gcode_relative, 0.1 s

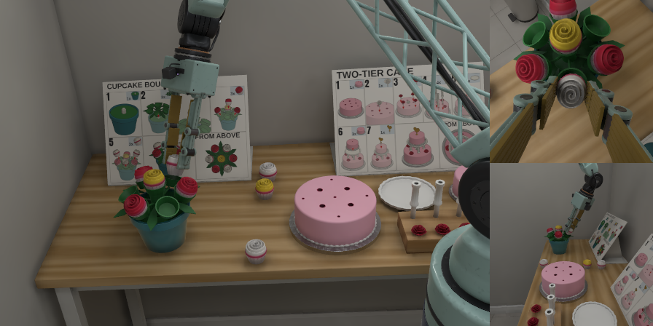R 647 -477 194, 23 39 -89, 72 -68 -12, 44. Base. Camera 404 745 930, 5 -85 -53, -100 -2 -7

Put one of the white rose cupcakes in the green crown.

G91 G1 X0.7 Y0.8 Z-2.6 A0.0 B0.0 C0.0 S43.3
